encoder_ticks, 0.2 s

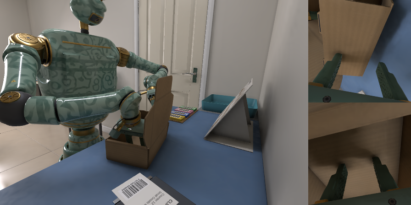R joints 64 26 -68 92 101 -98 -17, 481 -57 17, -8 31 -95, -97 -26 0, 44. L joints 70 60 -88 133 45 -53 127, 450 128 89, 52 -50 -70, -19 73 -66, 60. Torso joints 265. Base. Camera 841 -467 328, -55 80 -24, 82 57 2
2776,2345,1273,3099,3197,932,1854,44,2848,2733,1045,3566,2561,1441,3488,60,265,0,0,2048

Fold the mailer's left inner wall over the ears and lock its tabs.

2771,2343,1272,3092,3191,937,1847,44,2866,2617,1033,3539,2555,1306,3587,60,264,0,0,2048
